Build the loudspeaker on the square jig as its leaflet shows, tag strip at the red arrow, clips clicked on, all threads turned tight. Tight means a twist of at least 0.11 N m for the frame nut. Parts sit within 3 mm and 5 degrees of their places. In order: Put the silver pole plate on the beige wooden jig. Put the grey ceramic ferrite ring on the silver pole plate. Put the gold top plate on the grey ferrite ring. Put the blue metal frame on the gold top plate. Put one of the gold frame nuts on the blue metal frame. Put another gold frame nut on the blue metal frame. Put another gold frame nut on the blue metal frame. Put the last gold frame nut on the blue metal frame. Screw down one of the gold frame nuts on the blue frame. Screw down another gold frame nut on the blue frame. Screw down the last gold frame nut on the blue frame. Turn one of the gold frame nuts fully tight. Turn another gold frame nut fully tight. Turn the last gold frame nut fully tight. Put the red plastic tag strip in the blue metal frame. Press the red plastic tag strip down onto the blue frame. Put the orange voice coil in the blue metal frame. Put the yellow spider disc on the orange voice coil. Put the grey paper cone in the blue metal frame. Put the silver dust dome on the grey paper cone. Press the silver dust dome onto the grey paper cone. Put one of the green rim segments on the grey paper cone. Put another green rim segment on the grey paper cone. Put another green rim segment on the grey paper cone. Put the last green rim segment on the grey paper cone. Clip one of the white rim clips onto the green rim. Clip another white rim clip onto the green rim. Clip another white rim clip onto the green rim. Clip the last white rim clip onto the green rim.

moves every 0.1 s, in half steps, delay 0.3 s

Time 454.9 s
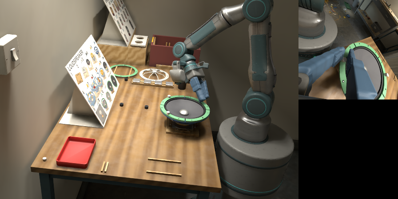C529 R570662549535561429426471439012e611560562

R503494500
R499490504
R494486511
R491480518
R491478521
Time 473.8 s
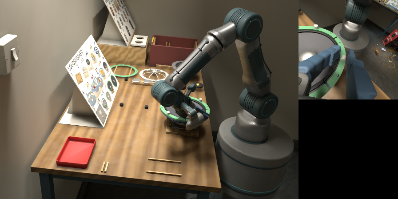C529 R568663516572557539548499412022e589570528

hold
R502498501500500500494
hold
R502498501500500500495
hold
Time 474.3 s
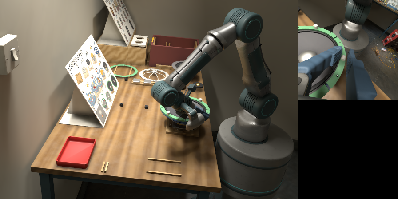C529 R568663516572557539548499412015e589570528

hold
R504498501
hold
hold
hold
R501488498498500503500
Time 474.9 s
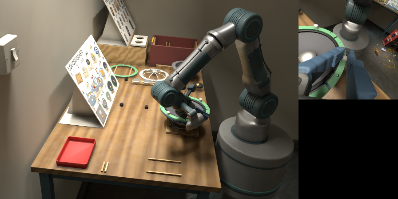C529 R568663516572557539548499413012e589570527

R501482498497500508500
R501486498491500518500
R498496499485500529500
R498498499481500534500
R498498499480500535500
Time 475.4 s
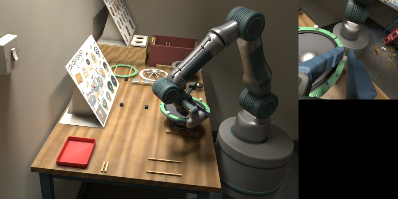C529 R568661516570561538548500413012e591569529

R497498498480500535500
R495498496480500535500
R495500496480500535500
R497500498480500535500
R498500499481500534500
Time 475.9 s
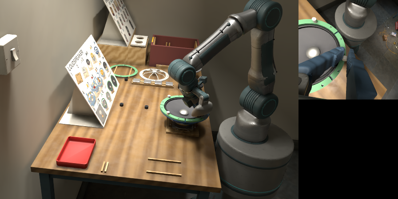C529 R567661515547585526549500413012e608561538

R498500499481500534500
R497500498480500535500
R497500498480500535500
R498502499481500534500
R498502499483500532500
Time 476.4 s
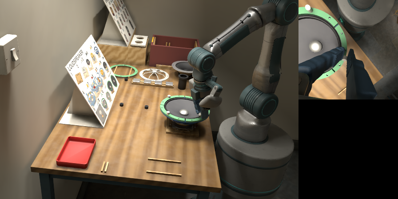C529 R565661514517598509549499413012e627557548

R500500500488500521500
hold
hold
hold
hold
